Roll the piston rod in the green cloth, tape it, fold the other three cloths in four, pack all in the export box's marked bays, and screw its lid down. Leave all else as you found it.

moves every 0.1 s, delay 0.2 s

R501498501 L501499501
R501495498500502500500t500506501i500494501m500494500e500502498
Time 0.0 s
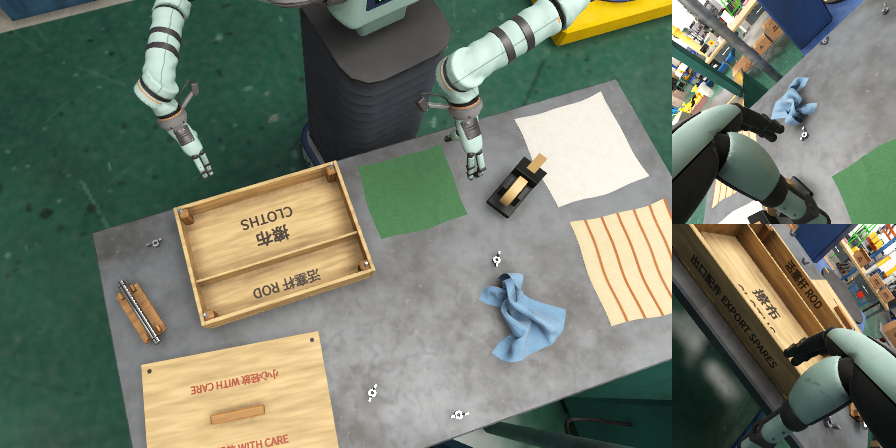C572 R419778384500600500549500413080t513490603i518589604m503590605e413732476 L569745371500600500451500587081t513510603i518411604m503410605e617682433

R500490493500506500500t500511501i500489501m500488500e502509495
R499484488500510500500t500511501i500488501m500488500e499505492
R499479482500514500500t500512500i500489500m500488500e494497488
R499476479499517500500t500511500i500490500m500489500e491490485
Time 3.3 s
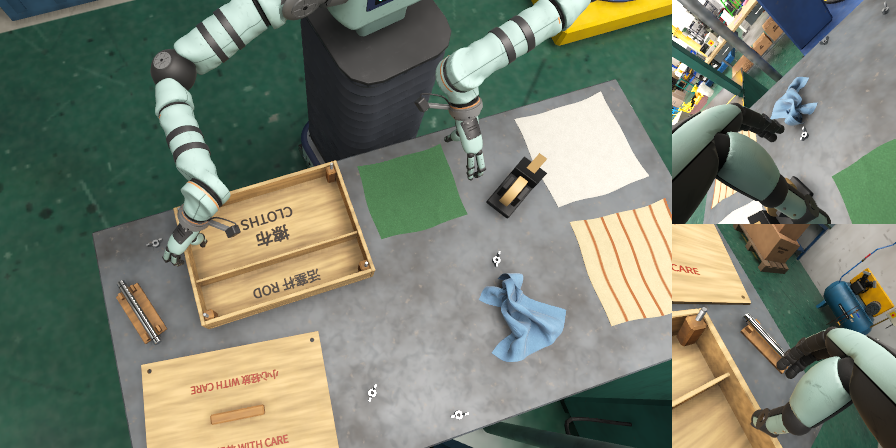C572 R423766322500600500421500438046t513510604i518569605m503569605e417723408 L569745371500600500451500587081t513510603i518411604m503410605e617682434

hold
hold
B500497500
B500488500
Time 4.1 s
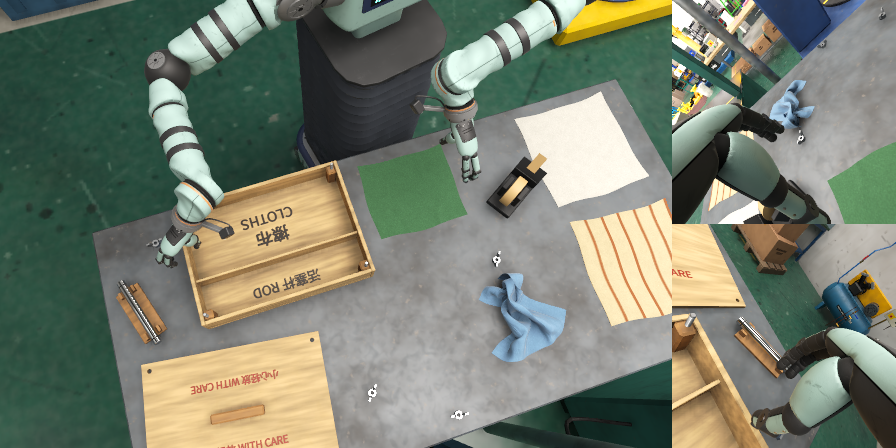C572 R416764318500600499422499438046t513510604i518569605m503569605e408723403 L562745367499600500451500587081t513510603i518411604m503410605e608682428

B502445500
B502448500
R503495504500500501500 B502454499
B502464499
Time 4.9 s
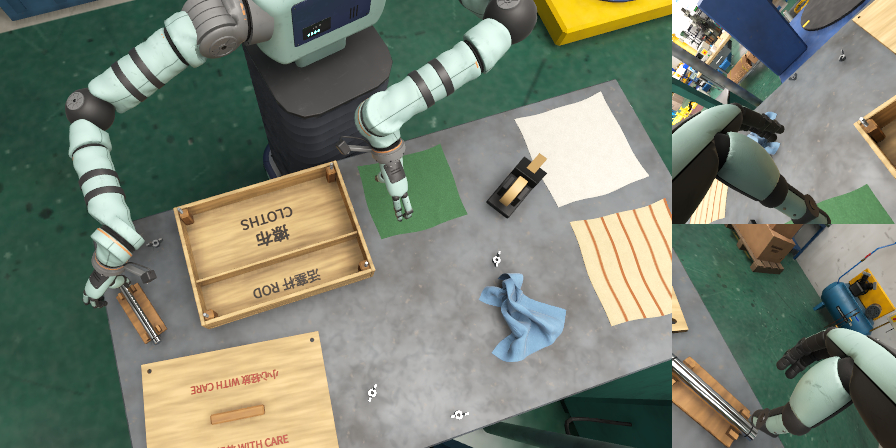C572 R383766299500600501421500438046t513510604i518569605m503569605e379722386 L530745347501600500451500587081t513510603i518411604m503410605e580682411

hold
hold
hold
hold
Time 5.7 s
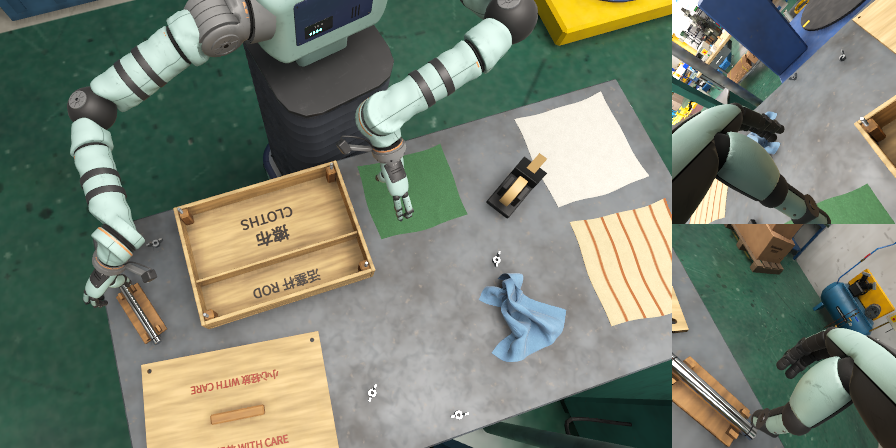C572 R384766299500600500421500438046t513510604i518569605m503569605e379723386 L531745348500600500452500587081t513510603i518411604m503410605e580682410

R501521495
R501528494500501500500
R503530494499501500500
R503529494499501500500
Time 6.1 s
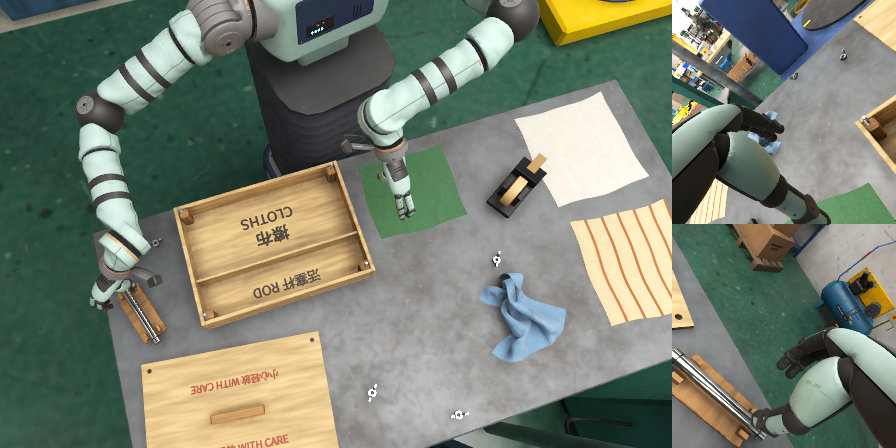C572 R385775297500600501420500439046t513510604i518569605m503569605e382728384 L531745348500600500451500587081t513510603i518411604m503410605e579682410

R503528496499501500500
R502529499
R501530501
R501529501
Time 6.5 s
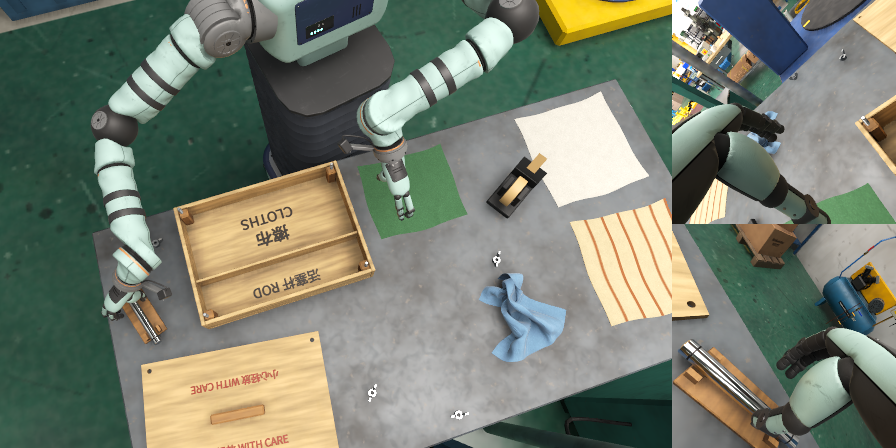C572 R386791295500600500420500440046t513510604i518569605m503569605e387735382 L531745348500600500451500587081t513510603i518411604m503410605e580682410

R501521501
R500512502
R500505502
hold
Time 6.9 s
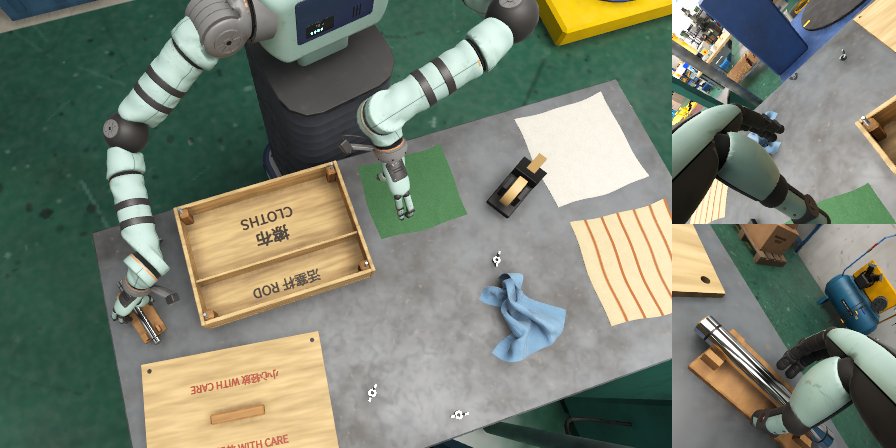C572 R386799295500600500420500440046t513510604i518569605m503569605e390740381 L531745348500600500451500587081t513510603i518411604m503410605e579682410

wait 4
R500497501
hold
hold
hold
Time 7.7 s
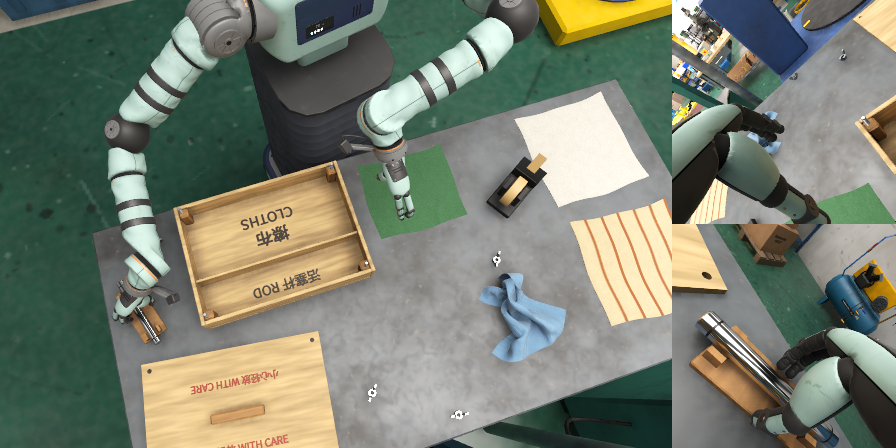C572 R386800295500600500420500440046t513510604i518569605m503569605e390740381 L531745348500600500451500587081t513510603i518411604m503410605e579682410

Rt500506500i500495500m500495500
hold
Ri500495500
Rt500504500i500495500m500495500
Rt500504500i500495500m500496500
Ri500495500m500496500
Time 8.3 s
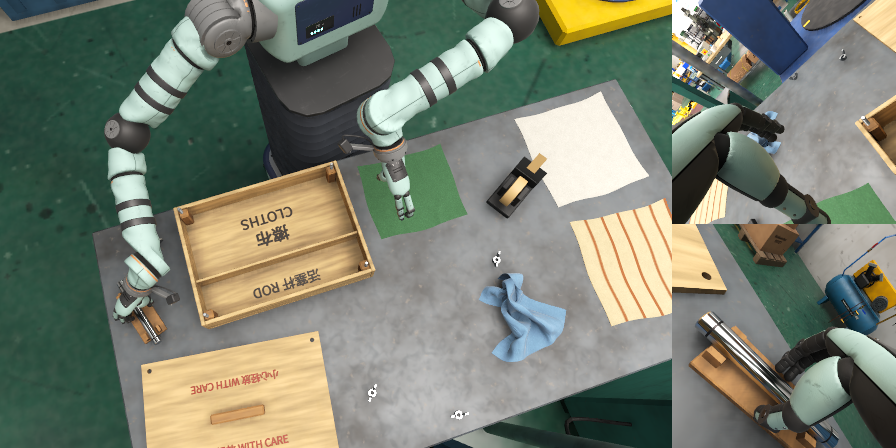C572 R386800295500600500420500440036t513515604i518564605m503564605e390740381 L531745348500600500451500587081t513510603i518411604m503410605e579682410

Rt500504500i500495500m500496500
Rt500504500i500495500m500496500
Rt500504500i500501500m500496500
Rt500504500i500501500m500501500
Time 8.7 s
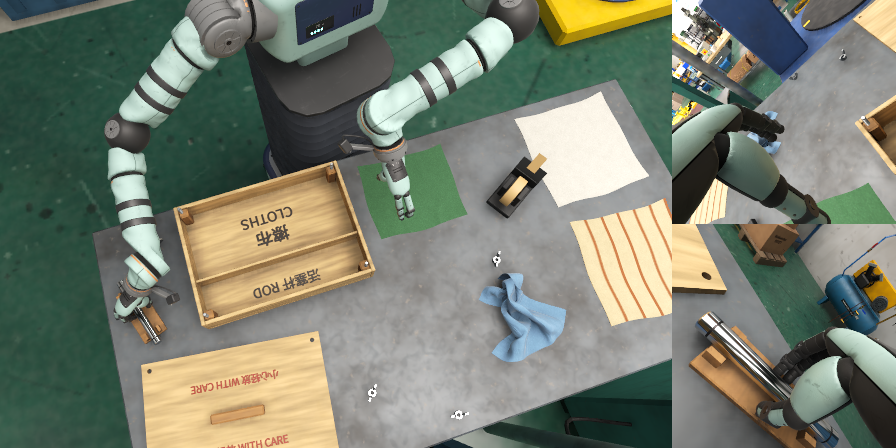C572 R386800295500600500420500440027t513519604i518559605m504559605e390740381 L531745348500600500451500587081t513510603i518411604m503410605e579682410

Rt500504500m500501500
Rt500504500
Rt500504500
Rt500504500
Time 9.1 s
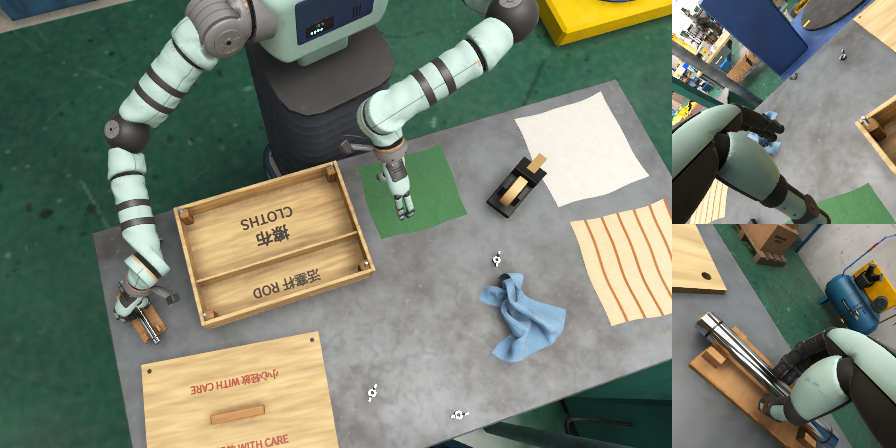C572 R386800295500600500420500440023t513524605i518559605m503559605e390740381 L531745348500600500451500587081t513510603i518411604m503410605e580682410

Rt500504500
Rt500504500
Rt499504500
Rt499504500
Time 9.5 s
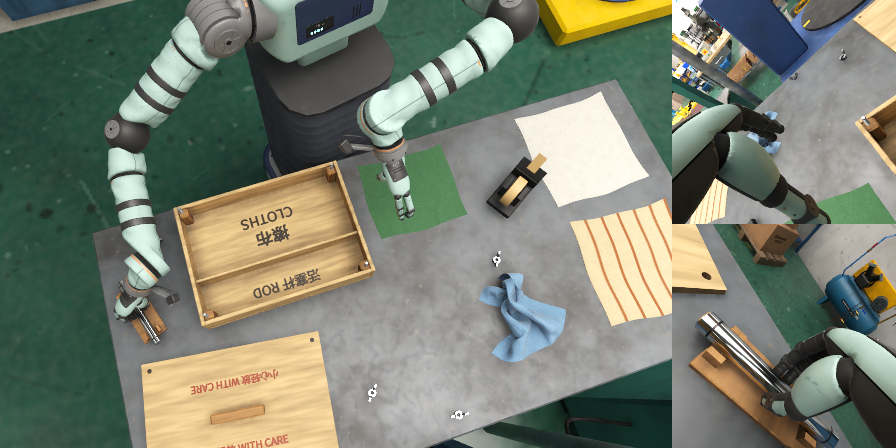C572 R386800295500600500420500440018t513529605i518559605m503560605e390740381 L531745348500600500451500587081t513510603i518411604m503410605e579682410

Rt500506498i500495499m500498499
Rt502518492i499486496m500493498
Rt504529484i499479492m500489496
Rt504530483i499478492m500488496
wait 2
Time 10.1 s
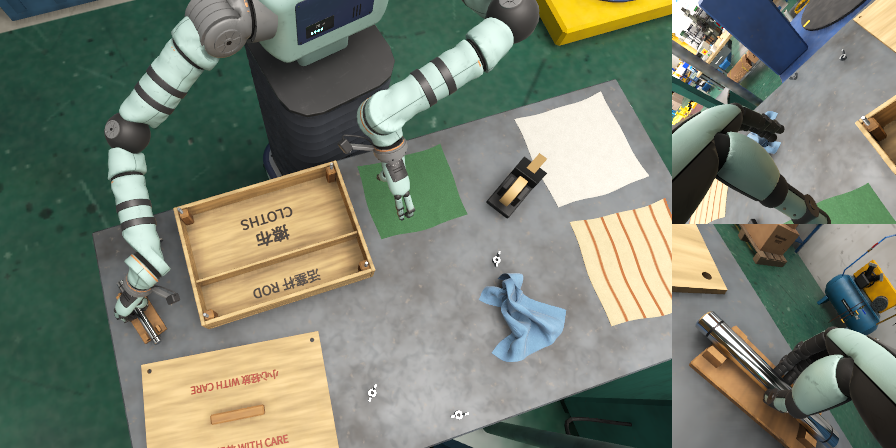C572 R386800295500600500420500440013t513532604i517557605m503558605e390740381 L531745348500600500451500587081t513510603i518411604m503410605e579682410

R500492502
R500487502
R500481501i500478492m501488496
R500480502t502512493i500488495m500496499
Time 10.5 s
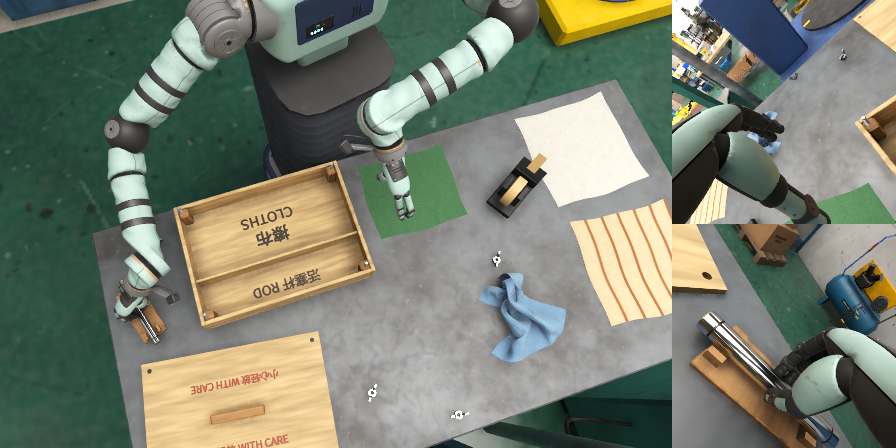C572 R386798295500600499420500440003t513538602i517553604m503555604e389739382 L531745348500600500451500587081t513510603i518411604m503410605e579682410

R501476501t503511494i500487495
R501476501t500485507i501504502m500504503
R501476501t500490506i501501502m500501503
R500475502t500491506m500500503
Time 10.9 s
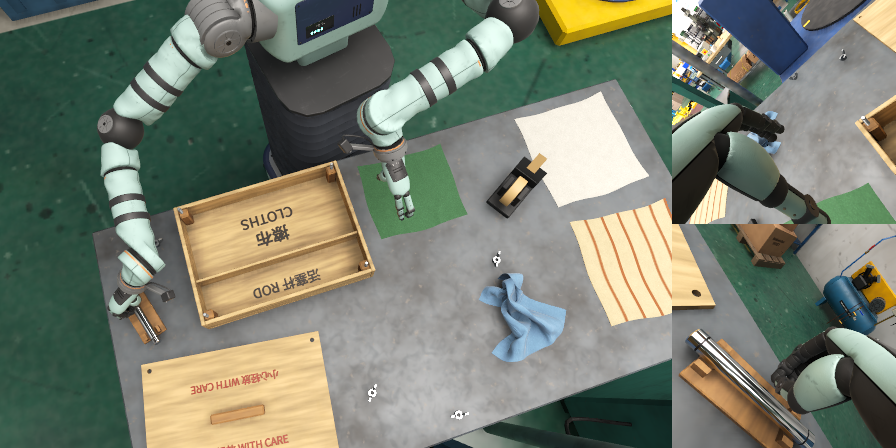C572 R386789295500600500420500440000t513546598i517550603m503549602e387736382 L531745348500600500451500587081t513510603i518411604m503410605e579682410

R500481502t500498502i500497501m500497501
Rt500501501i500496500m500495500
Ri500495500m500495500
Ri500494500m500495500
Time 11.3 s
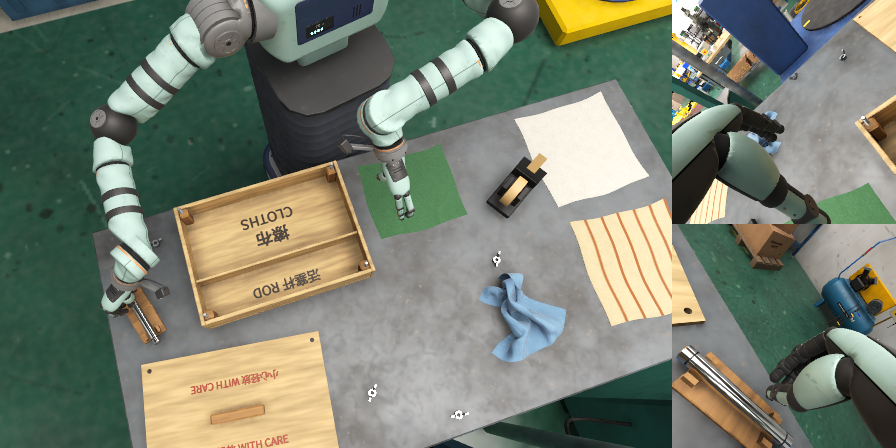C572 R386781295500600500420500440001t513536604i518550606m503549605e385733382 L531745348500600500451500587081t513510603i518411604m503410605e579682410

Rt500492500i500502500m500504500
R500501502t500487500i500509500m500511500
R500504502t500482500i500516500m500515500
R500505501t500481500i500517500m500516500
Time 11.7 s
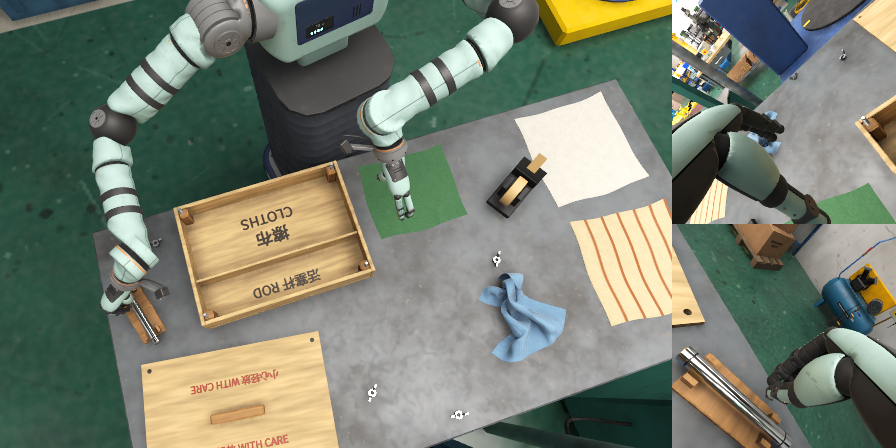C572 R386781295500600500420500440000t513534605i518547606m503546605e385733382 L531745348500600500451500587081t513510603i518411604m503410605e579682410

R500505501m500512500
R500505501
R500505501
R500505501
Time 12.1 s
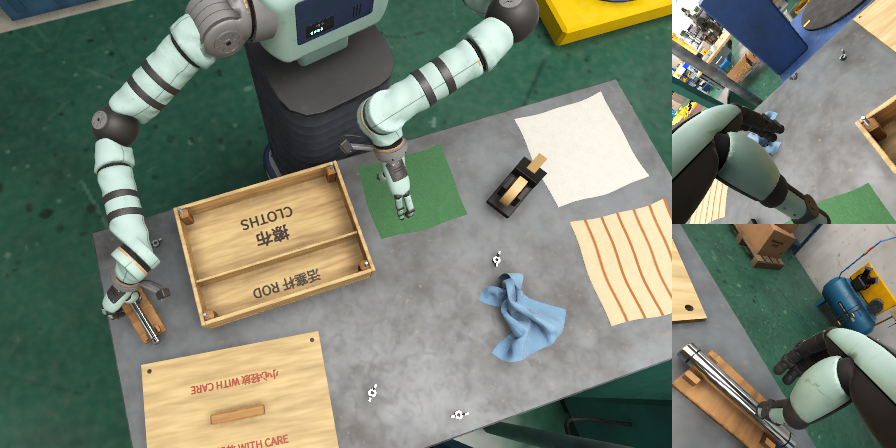C572 R386785295500600500420500440038t513514605i518565606m503565605e386734382 L531745348500600500451500587081t513510603i518411604m503410605e579682410

R500505502
R500505502
R500505501
R500505501
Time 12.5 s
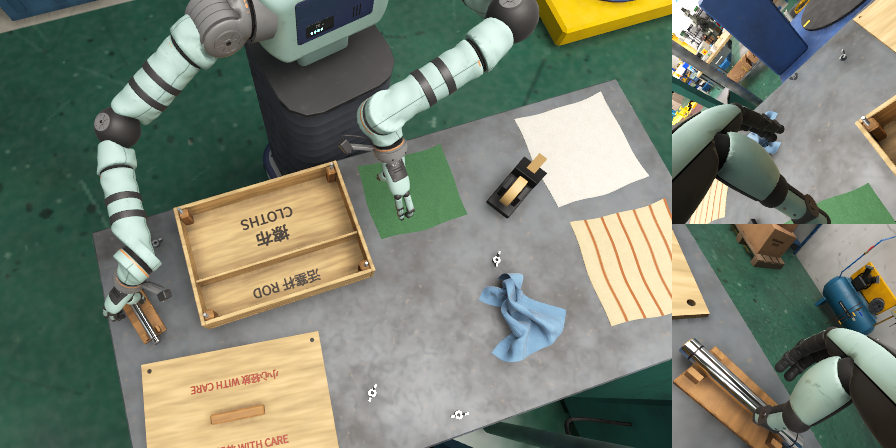C572 R385788295500600500420500440040t513513605i518565606m503566605e387736382 L531745348500600500451500587081t513510603i518411604m503410605e579682410

R500505501
R500505501
R500505502
R500505502
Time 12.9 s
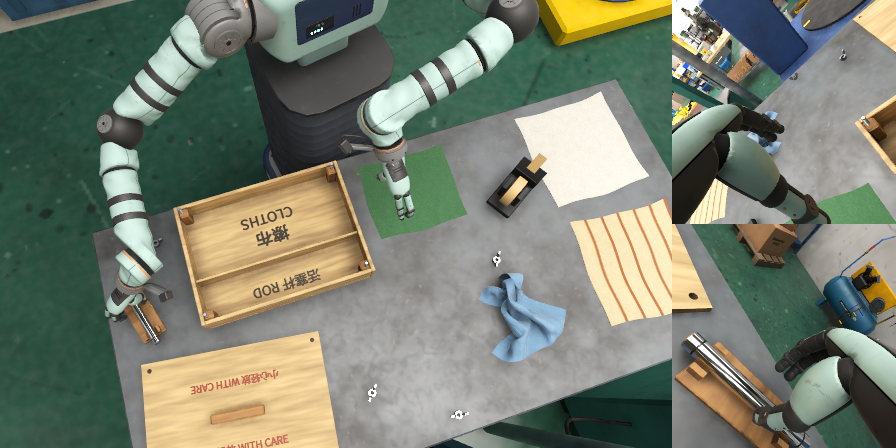C572 R385791294500600500420500440040t513513605i518565606m503566605e388737382 L531745348500600500451500587081t513510603i518411604m503410605e579682410

R500507502
R501510501
R501513501
R500514502
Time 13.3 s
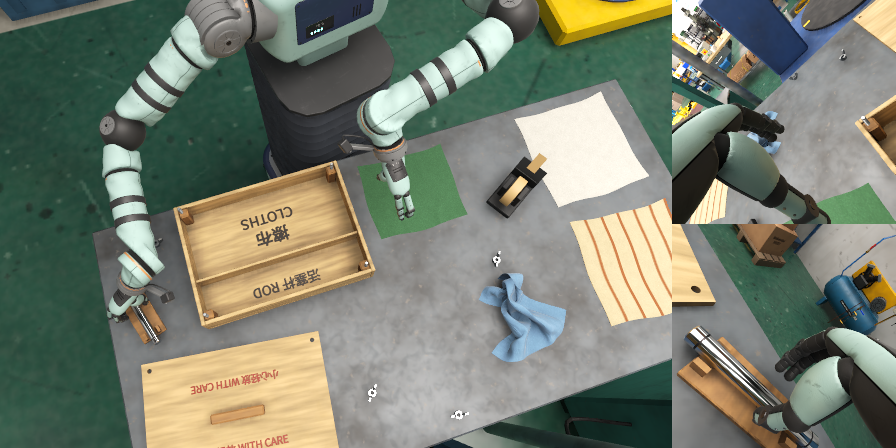C572 R385795294500600500420500440040t513513605i518565606m503566605e389739382 L531745348500600500451500587081t513510603i518411604m503410605e579682410

R500512502
R501507501
R501503501
hold
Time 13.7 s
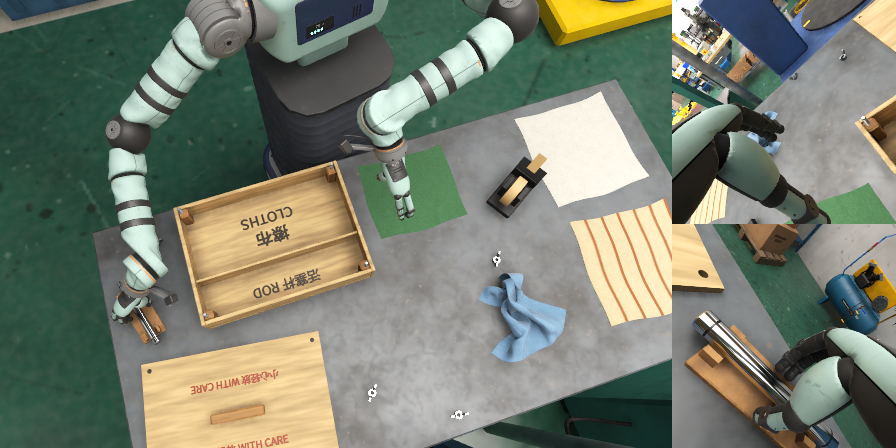C572 R385801294500600500420500440040t513513605i518565605m503565605e391741381 L531745348500600500451500587081t513510603i518411604m503410605e579682410

hold
hold
Rt500506500i500495500m500496500
Rm500495500
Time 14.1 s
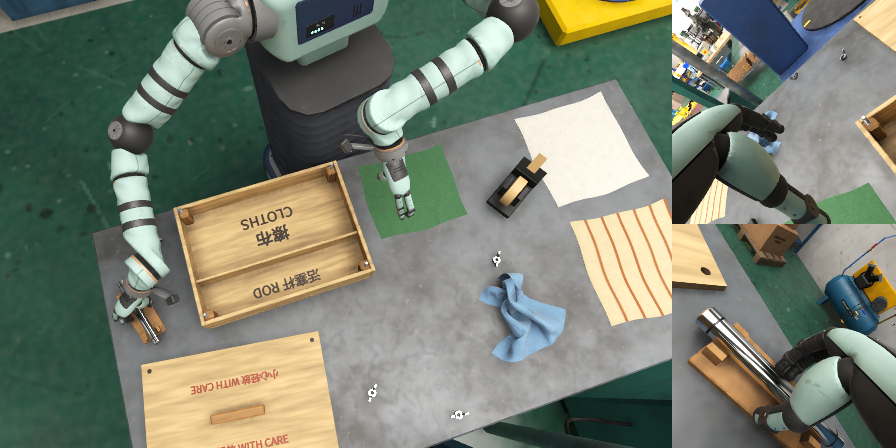C572 R385801294499600499420499440040t513513605i518565605m503566605e391741381 L531745348500600500451500587081t513510603i518411604m503410605e579682410

Rt500502500i500495500
Ri500494500m500495500
Ri500494500m500495500
Rm500495500
Ri500493499m500495500
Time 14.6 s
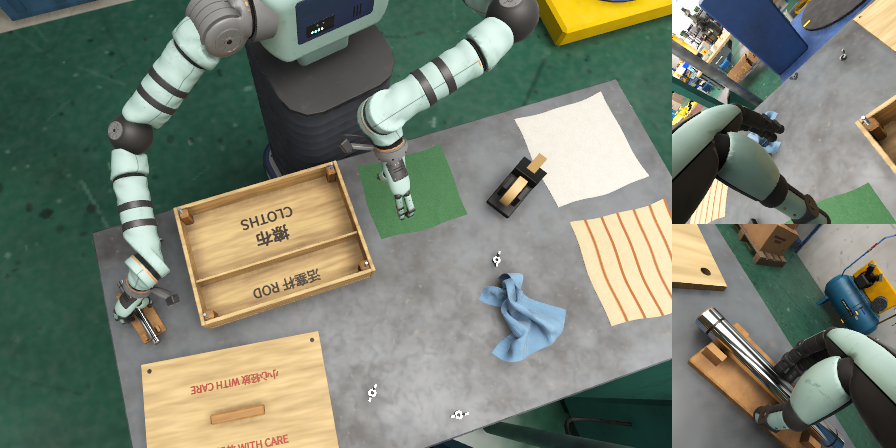C572 R385801294499600499420499440035t512513605i518563606m503560605e391741381 L531745348500600500451500587081t513510603i518411604m503410605e579682410

Ri500493499m500495500
Ri500493500m500495500
Ri500495500m500499500
Ri500495500
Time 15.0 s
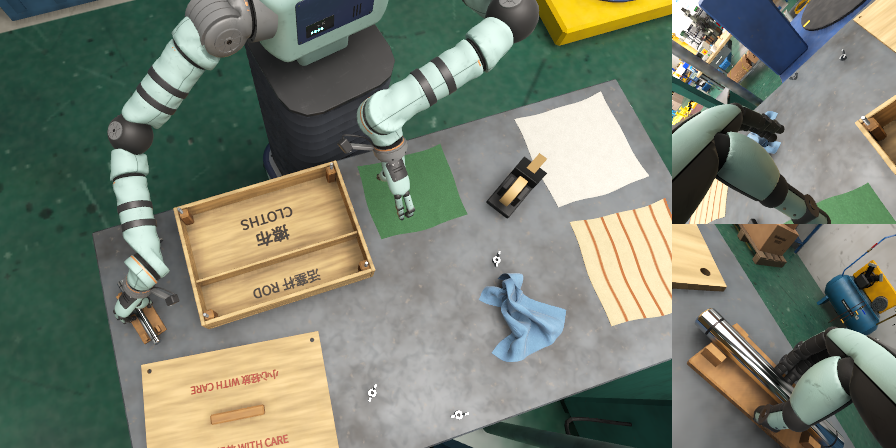C572 R385801294500600500420500440028t512514605i518556605m503555605e391741381 L531745348500600500451500587081t513510603i518411604m503410605e579682410

Ri500494500m500501500
Rt501513498i500492498m500496499
Rt502526493i499485494m501491497
Rt504535486i499478489m501487494
Rt503527488
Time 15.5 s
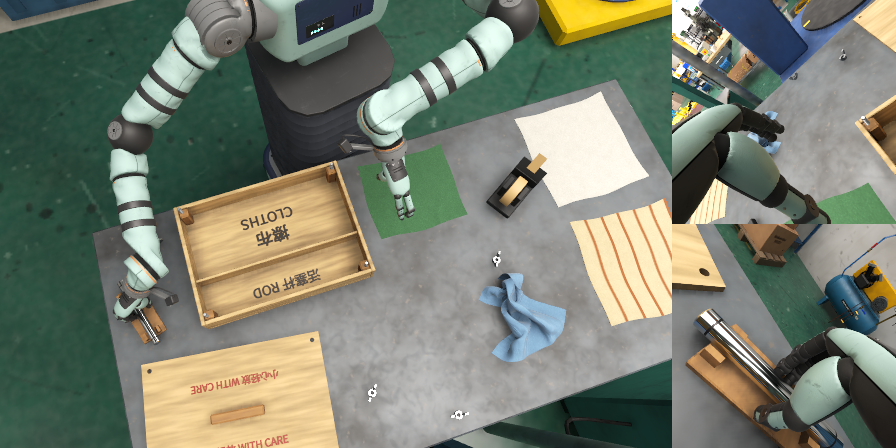C572 R385801294500600499420499440015t513524603i518551605m503552605e391741381 L531745348500600500451500587081t513510603i518411604m503410605e579682410

Rt503528488i499478490m500488495
Rt503527488
hold
R501500502i499479490
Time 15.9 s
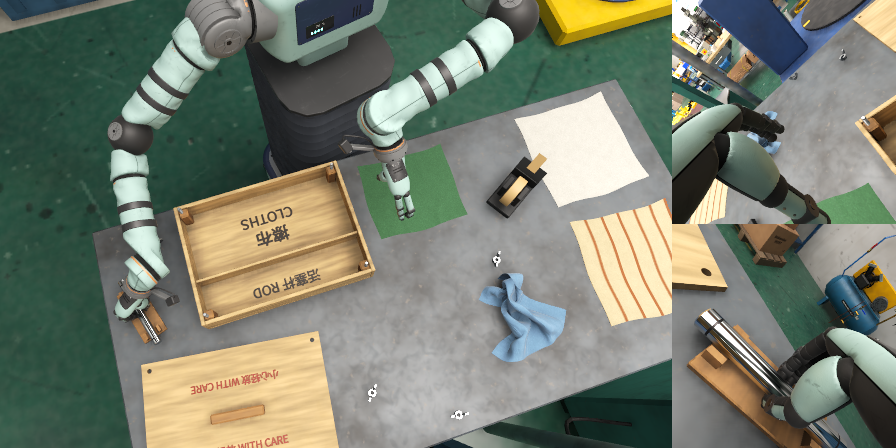C572 R385802294499600499420499440011t513526603i517549604m504550604e391741381 L531745348500600500451500587081t513510603i518411604m503410605e579682410

hold
hold
R501498502
R501496503
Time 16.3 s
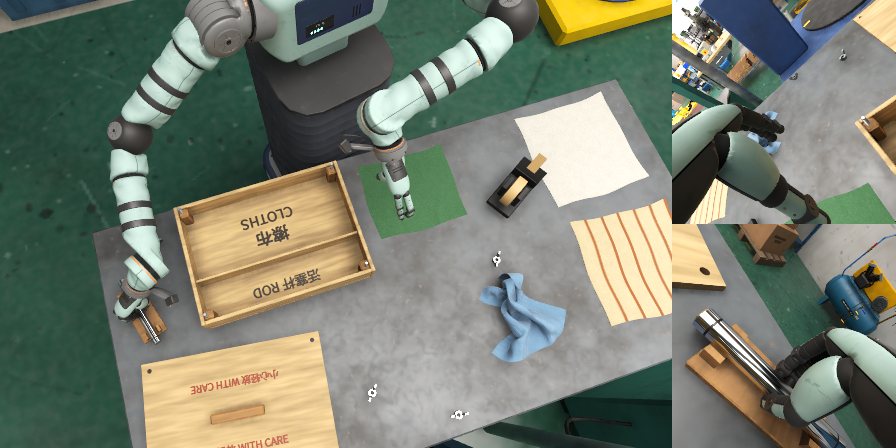C572 R385802294500600499420499440011t513525603i516549605m503550605e391741381 L531745348500600500451500587081t513510603i518411604m503410605e579682410

R501492503
R500489502
R501487501
R501487502
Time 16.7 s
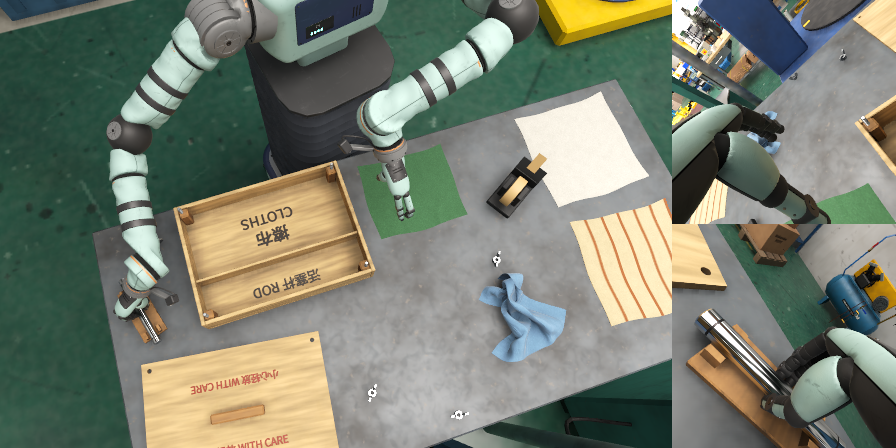C572 R385801294500600500420500440011t513525603i516549605m503549605e390741382 L531745348500600500451500587081t513510603i518411604m503410605e580682410

R500486502
R500487501
R501488501
R501489502
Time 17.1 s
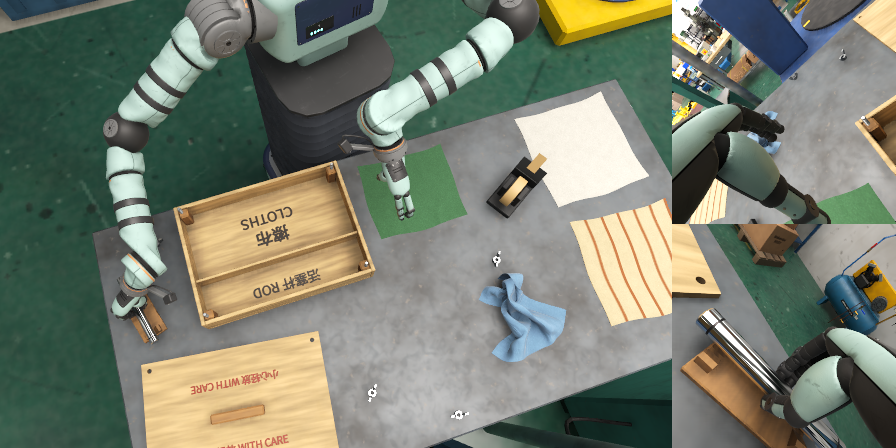C572 R385796294500600500420500440011t513525603i516549605m503549605e389739382 L531745348500600500451500587081t513510603i518411604m503410605e580682410

R500491502
hold
R501495501
hold
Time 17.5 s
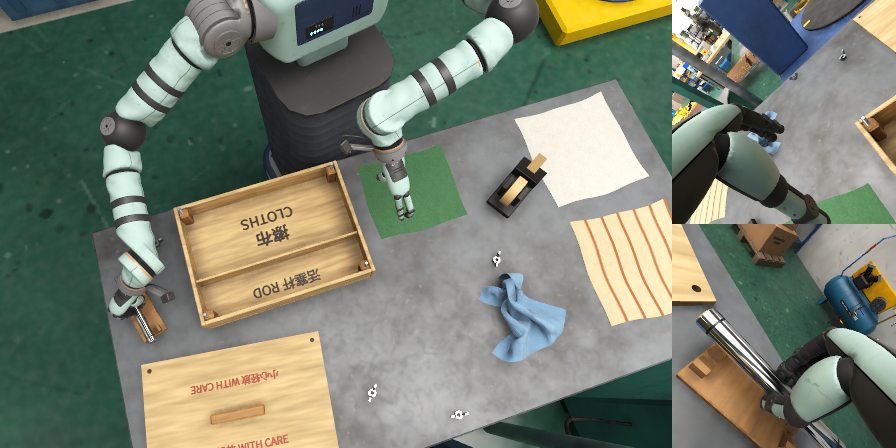C572 R385794294500600500420500440011t513525603i516549605m503549605e388738382 L531745348500600500451500587081t513510603i518411604m503410605e580682410

hold
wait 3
R501496503t502528487m501490495
hold
hold
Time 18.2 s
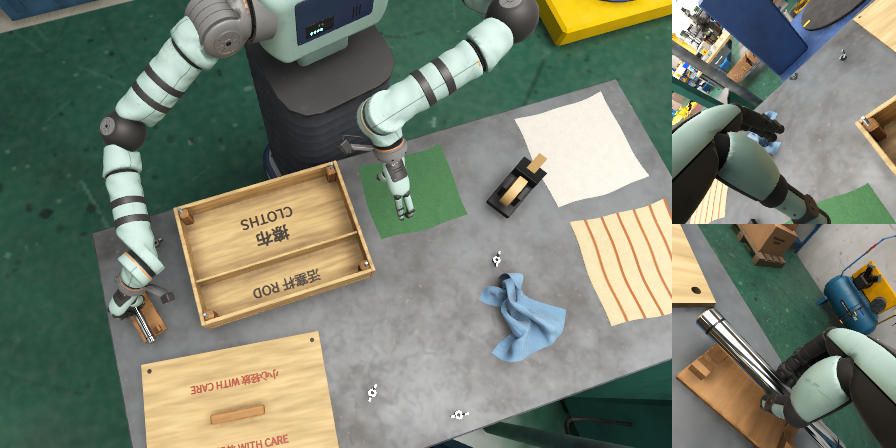C572 R385793294500600500420500440011t513525603i516549605m503549605e388738382 L531745348500600500451500587081t513510603i518411604m503410605e580682410

R501490502
R502483502
R502475503
R503470504
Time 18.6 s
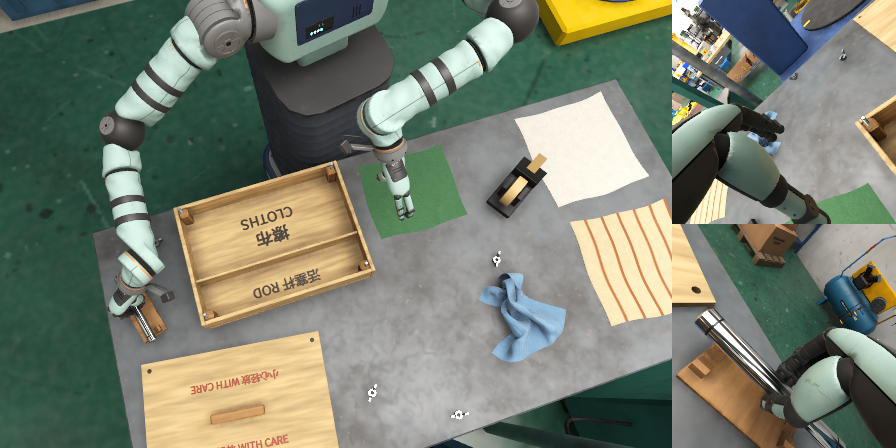C572 R385792295500600500420500440011t513525603i516549605m504549605e388737382 L531745348500600500451500587081t513510603i518411604m503410605e580682410

R505468505e493486499
R507468505500499500500e493485499
R512472508500496500500
R517476511501494500500
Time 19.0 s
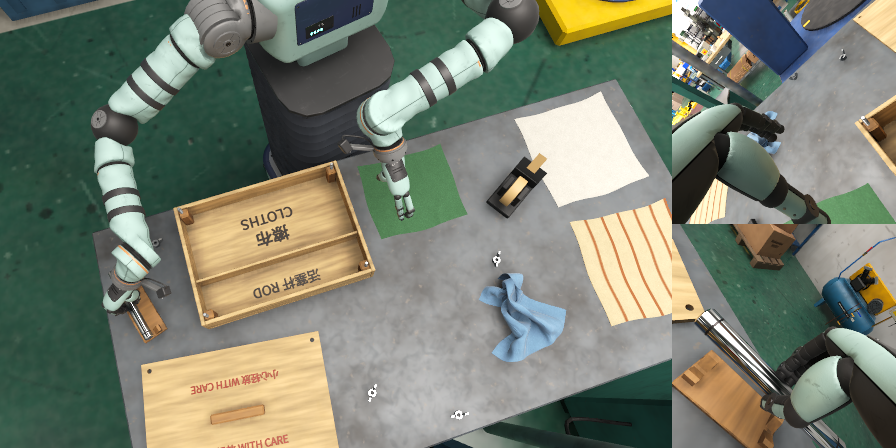C572 R387778296500600499420500440011t513525603i516549605m504549605e384732383 L531745348500600500451500587081t513510603i518411604m503410605e580682410

R520479513501493500500
R523482514500492500500
R524483514500492500500
R523484514500492499500
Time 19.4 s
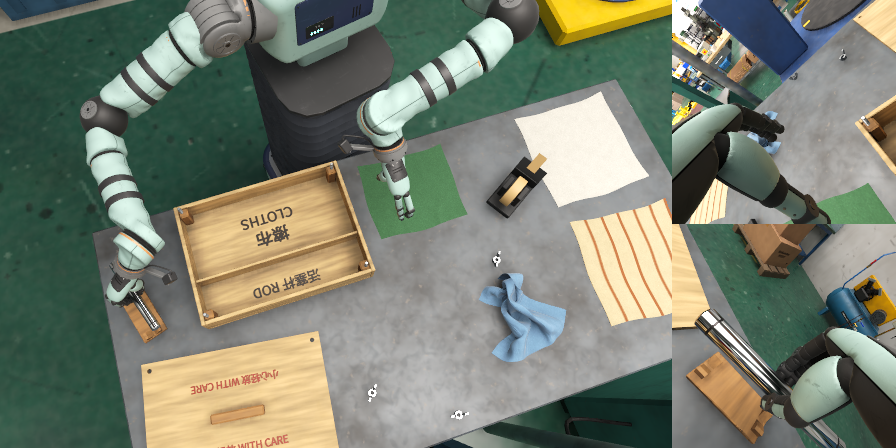C572 R394771300500600500426500433011t513525603i516549605m504549605e381728386 L531745348500600500451500587081t513510603i518411604m503410605e580682410

R517487511500494499500
R511491507500497500500
R505494504
hold
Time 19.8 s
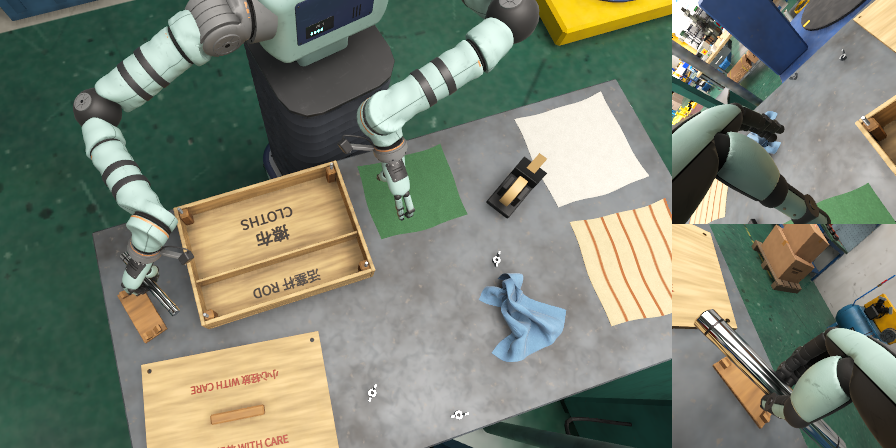C572 R402766305500600499433500426011t513525603i516549605m504549605e379726387 L531745348500600500451500587081t513510603i518411604m503410605e580682410

hold
B500501499
R501497502500499500500 B497508494
B492521483
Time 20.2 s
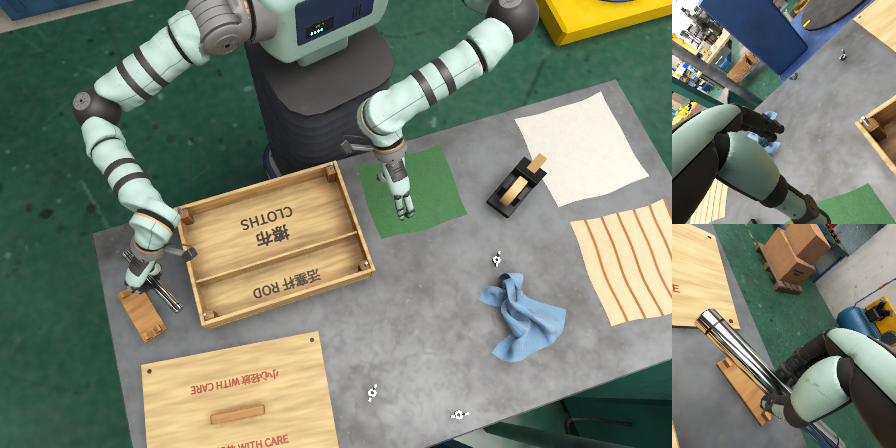C572 R403766305500600500433500426011t513525603i516549605m504549605e379726387 L531745348500600500452500587081t513510603i518411604m503410605e580682410

R503494505500500500500 B488535472
B485546464
Rt501528487 B483551461
R503494504 B483550462
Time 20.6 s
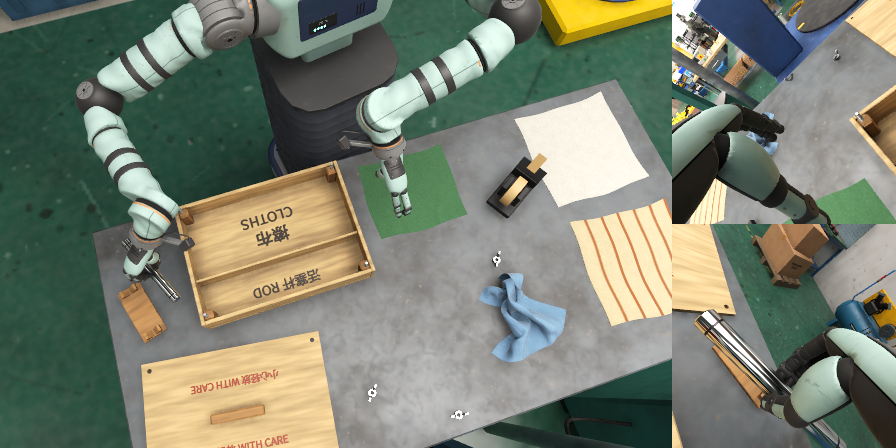C572 R401767318500600501429501430011t513525603i516549605m504549605e384725407 L531746353501600501457500590081t513510603i518411604m503410605e587681415

B485543466
B489532474
B494517486
hold
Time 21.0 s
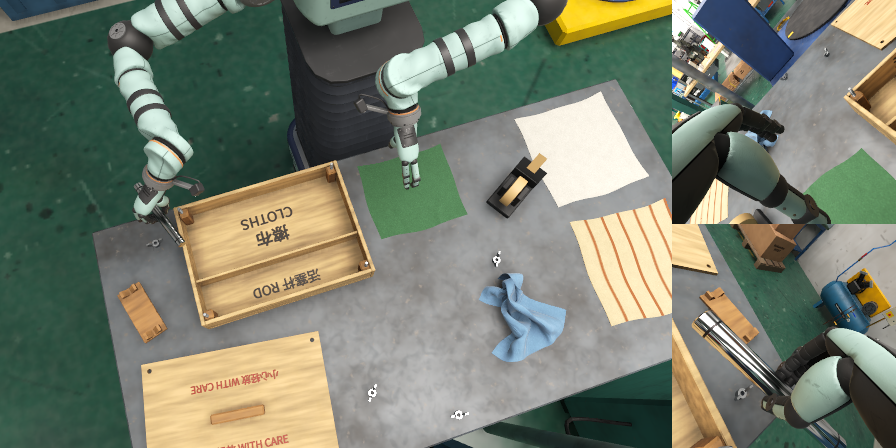C572 R403765347499600500422499438011t512525603i516549605m504549605e393726432 L537745368500600500467500594081t513510603i518411604m503410605e594682420

hold
hold
hold
hold
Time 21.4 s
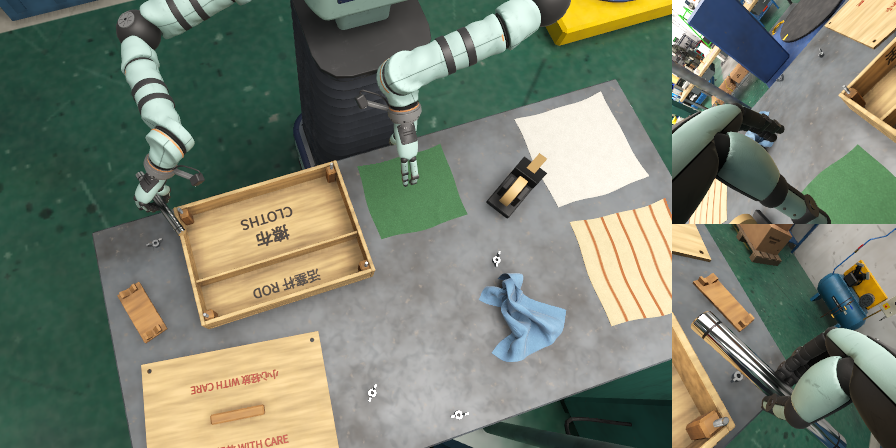C572 R401767349500600501421501439011t512525603i516549605m504549605e394726434 L535746367500600500469500595081t513510603i518411604m503410605e595682420

hold
hold
hold
hold
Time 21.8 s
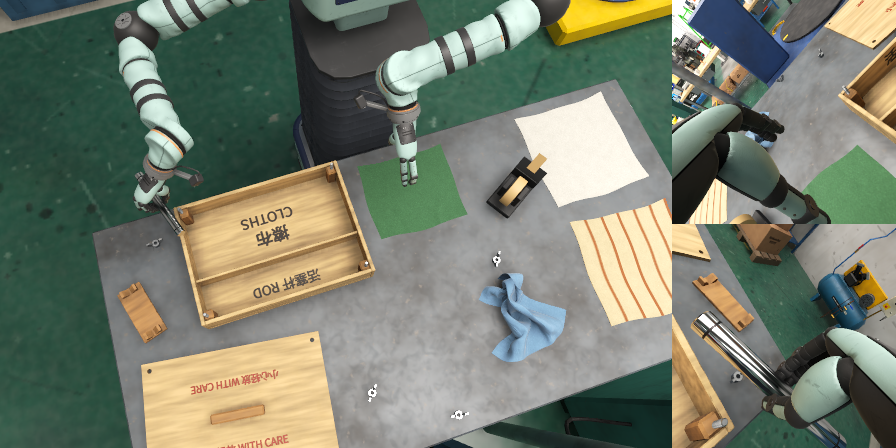C572 R402766350500600500421500439011t512525603i516549605m504549605e394726434 L536745368500600500469500595081t513510603i518411604m503410605e595682420

R500497501
L499500505501499503500
L495502509503498508500e503504500
L489505512506497514500e505507500
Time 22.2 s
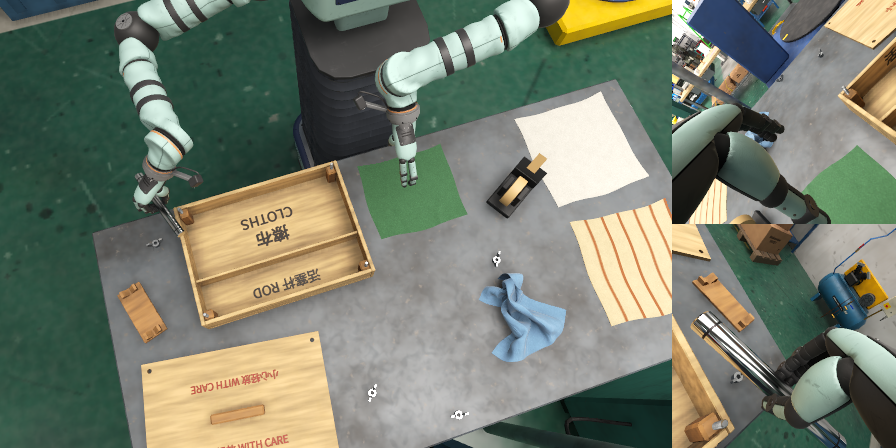C572 R402766349500600500421500439011t512525603i516549605m504549605e394726434 L535746367500600500468499595081t513510603i518411604m503410605e595682420

L483506516509496520500e506509499
L477506520513494525500e508510500
Rt504528487i500480491 L471502523516491530500e512515501
L468496526519487536500e515517502
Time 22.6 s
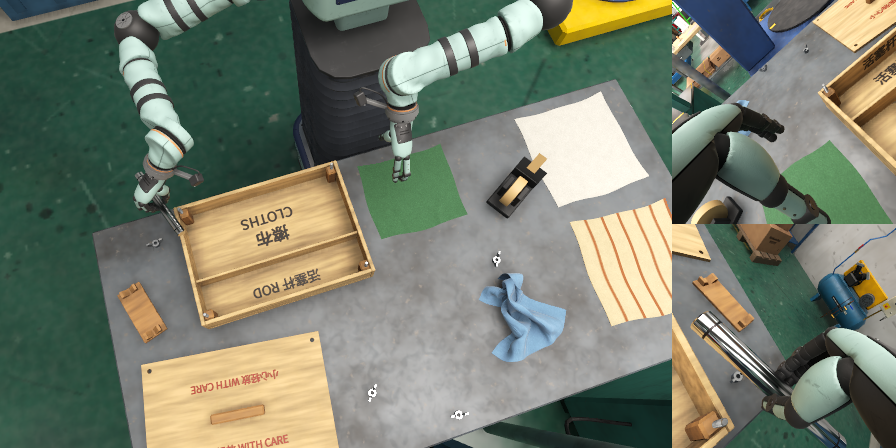C572 R402766349500600500421500439011t512525603i516549605m504549605e394726434 L528748373475596510465481592081t513510603i518411604m503410605e599685420

L466487527523483541500e516518503
Ri498483492 L465476525528480545500e518523504
L469462520533476548500e520526506
L476451512539473550500e521527508
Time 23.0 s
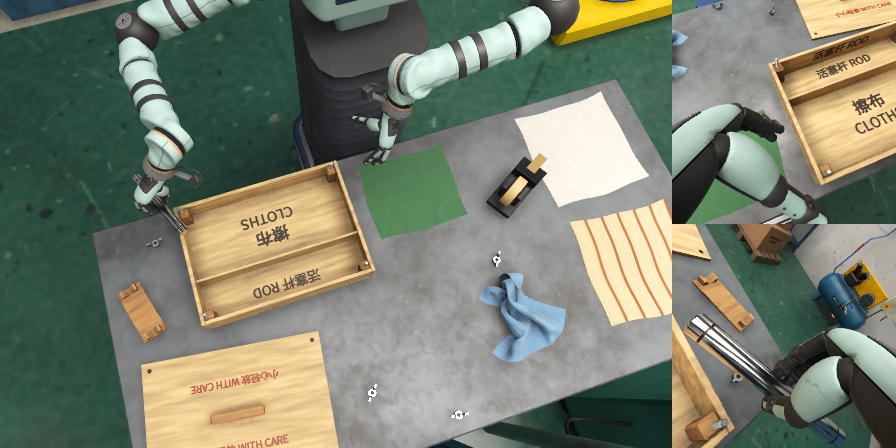C572 R402766349500600500421500439011t512525603i519548605m504550605e394726434 L509742385419553524474430567081t513510603i518411604m503410605e606693422

L487442500544470552500e521527510
Rt504529487i497484493m500488494 L502438488549468554500e522528512
L520440476553468555500e521531514
L539448464557468556500e522532517
